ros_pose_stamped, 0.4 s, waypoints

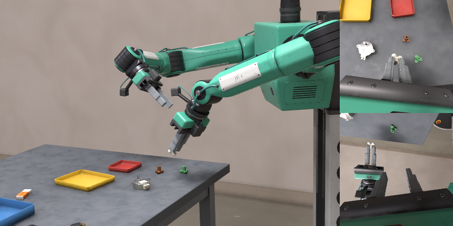R 531 200 1063, -54 52 -66, -46 -84 -29, 42. L 517 355 955, 45 -33 -83, -74 -66 -14, 11. Camera 657 1970 1381, -8 -98 -19, -100 9 -5
right_pose: {position: {x: 0.5314, y: 0.2004, z: 1.0634}, orientation: {x: -0.895, y: 0.168, z: 0.346, w: 0.228}}
right_gripper: {position: 0.0415}
left_pose: {position: {x: 0.5171, y: 0.3555, z: 0.9548}, orientation: {x: 0.864, y: -0.411, z: 0.285, w: 0.056}}
left_gripper: {position: 0.0107}

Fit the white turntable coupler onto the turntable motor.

right_pose: {position: {x: 0.5444, y: 0.2426, z: 1.0336}, orientation: {x: -0.824, y: 0.217, z: 0.437, w: 0.289}}
left_pose: {position: {x: 0.5207, y: 0.3596, z: 0.9734}, orientation: {x: 0.790, y: -0.467, z: 0.390, w: 0.076}}
left_gripper: {position: 0.0000}
